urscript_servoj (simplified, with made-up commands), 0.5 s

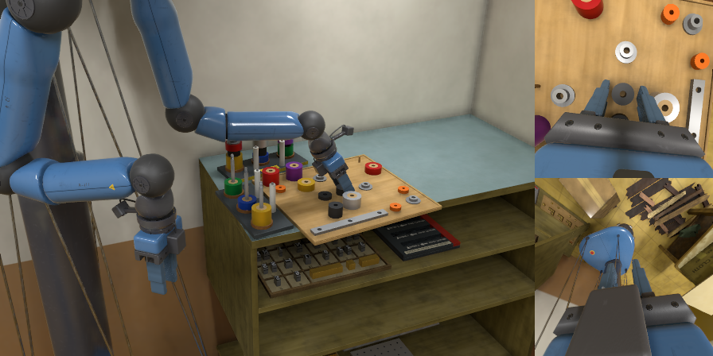R joints 9 -31 135 0 -104 0, 239 -239 124, 0 0 -100, -15 -99 0, 30. L joints 17 3 85 -9 -61 -161, 525 383 33, 40 27 -88, 55 -83 0, 49. Torso joints 834. Base. Camera 623 -1094 808, -19 87 -46, 98 20 -1
right: servoj([0.1493, -0.5459, 2.3545, 0.0015, -1.8083, 0.0019])
right: rq_move(173)
left: servoj([0.2933, 0.0525, 1.4815, -0.1613, -1.0601, -2.8071])
left: rq_move(121)
set_torso([0.834])
set_base([0.000, 0.000, 0.0000])

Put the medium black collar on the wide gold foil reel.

right: servoj([0.1513, -0.5472, 2.3553, 0.0018, -1.8075, 0.0000])
left: servoj([0.2857, 0.0282, 1.5493, -0.1578, -1.1026, -2.8063])
left: rq_move(176)
set_base([0.000, 0.000, -0.0004])
